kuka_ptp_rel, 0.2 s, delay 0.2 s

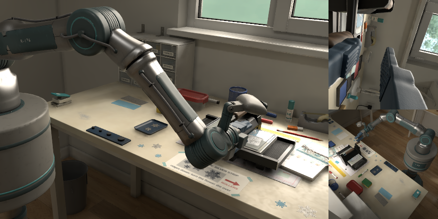R joints 110 71 65 92 77 -40, 4 -774 167, 85 -51 -13, 6 -15 99, 32. Torso joints 258. Base. Camera -864 -586 558, 93 5 -38, 7 -100 4

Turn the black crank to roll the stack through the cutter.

PTP_REL {A1 -1.26, A2 -2.44, A3 7.07, A4 -3.22, A5 -5.69, A6 -24.57}
GRIP(34.4)
